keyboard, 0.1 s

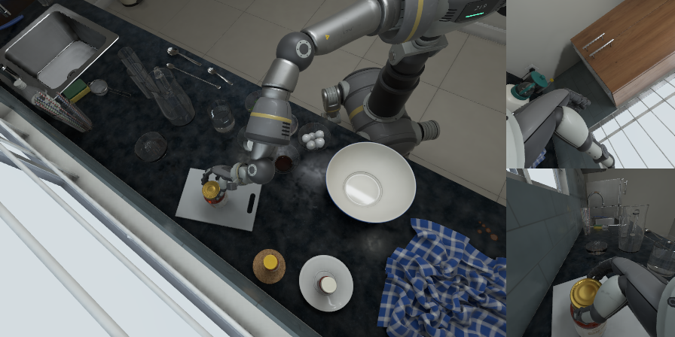R -227 771 259, -55 71 -44, -63 0 78, 52, tips 13 7 104, 20 71 105, 5 72 105, -9 36 47, -18 35 42. L 438 351 296, -83 -17 -53, -54 -1 84, 81, tips 13 10 103, 18 -89 104, 3 -90 105, -11 -90 102, -24 -88 86. Camera 877, -12 92 38, 99 13 0

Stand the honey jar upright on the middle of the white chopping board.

R> x15
